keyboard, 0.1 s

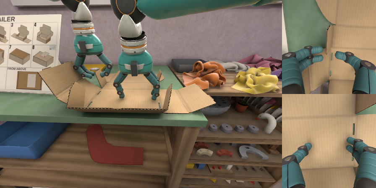R -11 168 311, 4 97 26, 100 -3 -2, 90, tips 0 -54 146, 12 53 147, -12 53 147. L -171 137 392, 1 99 13, 100 -1 -3, 27, tips 0 23 129, 12 -21 130, -12 -21 130. Base. Head 0 29. Camera 1039, 0 48 88, 100 0 0

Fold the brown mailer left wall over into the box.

R> x15 L> d1 f5 w14
